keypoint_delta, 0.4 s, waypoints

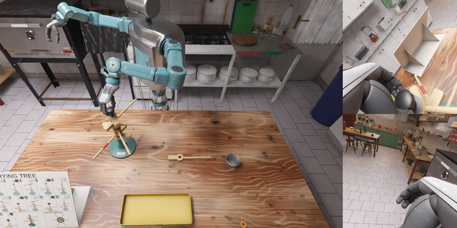R -794 536 1189, -18 90 -40, -91 0 41, 56, tips 15 11 124, 21 82 125, 4 83 125. L -304 637 632, 0 100 1, 34 -1 94, 32, tips 14 -22 125, 22 -70 125, 4 -69 125. Base. Camera 979, 0 73 69, 100 0 0

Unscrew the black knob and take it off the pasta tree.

R500500500504500498495500501t500500500i500500500m500501500 L499496500476500486524499510t504479495i499511497m500505498 B500500500
